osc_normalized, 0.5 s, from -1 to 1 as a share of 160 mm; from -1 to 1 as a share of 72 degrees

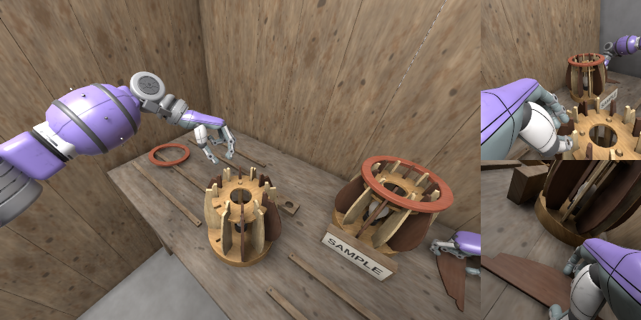R 327 -608 6, 0 0 -100, 73 68 0, 33, tips 15 14 111, 15 80 113, 6 43 69, -10 41 62. L 517 27 261, -37 -29 -88, -38 91 -15, 20, tips 15 -29 125, 24 -64 126, 6 -64 125, -10 -40 66. Base. Camera 148 -4 558, 77 -4 -64, -5 -100 0

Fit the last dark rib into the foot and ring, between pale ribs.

[-0.002, -0.001, 0.085, 0.000, 0.000, 0.000, 0.62, -0.001, 0.024, -0.004, -0.002, -0.016, -0.004, 0.000, 0.000, 0.000, 0.000, 0.000, -0.007, 0.000, 0.000, 0.000, 0.000, 0.000, 0.000, 0.57, 0.000, 0.000, 0.000, 0.000, 0.000, 0.000, 0.000, 0.000, 0.000, 0.000, 0.000, 0.000, 0.000, 0.000, 0.000]
